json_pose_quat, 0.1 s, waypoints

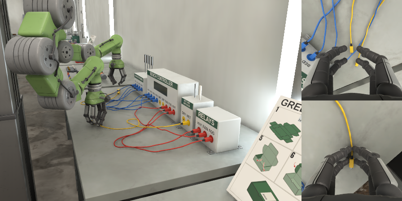R 233 55 18, 0 -1 -100, -83 -55 0, 0, tips 18 -6 149, 18 8 149, -18 12 146, -18 -14 147. L 452 542 83, 0 0 -100, -82 57 0, 22, tips 18 19 147, 18 -19 147, -18 -19 147, -18 19 147. Base. Camera 68 -1069 454, 34 89 -29, 93 -36 0
{"right": {"position": [0.233, 0.055, 0.018], "rotation": [0.003, 0.880, -0.474, 0.001], "gripper": 0.000, "thumb": [0.018, -0.006, 0.149], "index": [0.018, 0.008, 0.149], "middle": [-0.018, 0.012, 0.146], "ring": [-0.018, -0.014, 0.147]}, "left": {"position": [0.452, 0.542, 0.083], "rotation": [0.000, 0.463, -0.887, 0.001], "gripper": 0.022, "thumb": [0.018, 0.019, 0.147], "index": [0.018, -0.019, 0.147], "middle": [-0.018, -0.019, 0.147], "ring": [-0.018, 0.019, 0.147]}, "base": [0.000, 0.000, 0.000]}

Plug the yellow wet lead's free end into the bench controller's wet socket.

{"right": {"position": [0.242, 0.058, 0.045], "rotation": [0.003, 0.881, -0.474, 0.000], "thumb": [0.018, 0.020, 0.134], "index": [0.018, -0.025, 0.128], "middle": [-0.018, -0.018, 0.130], "ring": [-0.018, 0.017, 0.131]}, "left": {"position": [0.452, 0.543, 0.082], "rotation": [0.000, 0.457, -0.889, 0.000], "gripper": 0.023, "middle": [-0.018, -0.020, 0.147]}}
